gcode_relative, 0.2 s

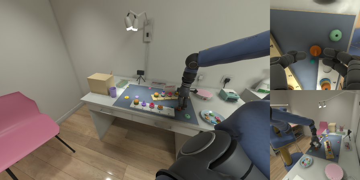R 352 -685 51, 0 1 -100, -57 82 1, 44, tips 0 -34 159, 15 33 161, -15 32 160. Base. Head -37 31. Camera 123 -62 534, 68 -52 -52, -60 -80 0

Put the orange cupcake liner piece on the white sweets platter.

G91 G1 X0.0 Y-0.1 Z-18.5 A0.0 B0.0 C0.0 S44.3
